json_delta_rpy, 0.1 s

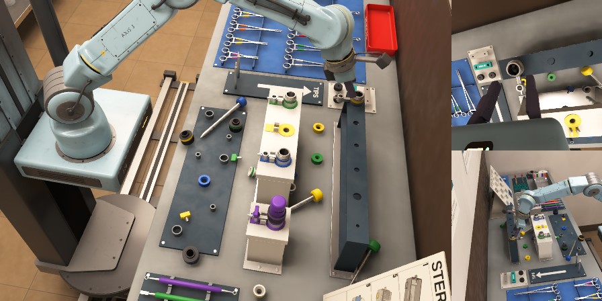R 750 112 189, 44 1 -90, 2 -100 0, 45. Base. Camera 605 -710 917, -12 62 -77, 98 20 0

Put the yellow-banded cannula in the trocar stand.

{"arm": {"position": {"x": 1.1, "y": 0.3, "z": -0.9}}}
